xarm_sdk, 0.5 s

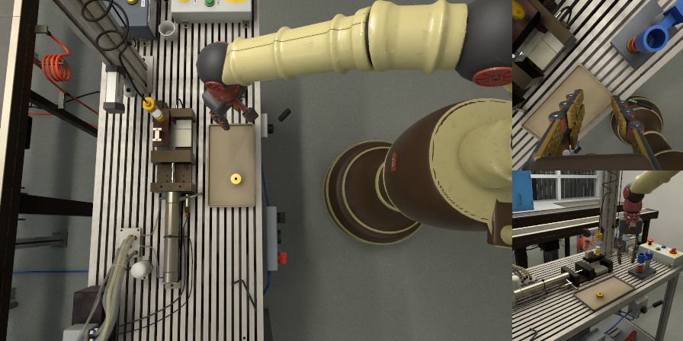R 718 -20 135, 1 -1 -100, -56 -83 0, 45. Camera 610 251 985, 2 -15 -99, -99 -14 0
arm.set_servo_cartesian([717.9, -20.3, 135.4, 179.9, -0.6, -33.9])
arm.set_gripper_position(288)

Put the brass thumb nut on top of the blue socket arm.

arm.set_servo_cartesian([698.2, 69.8, 104.3, 179.7, -0.5, -11.3])
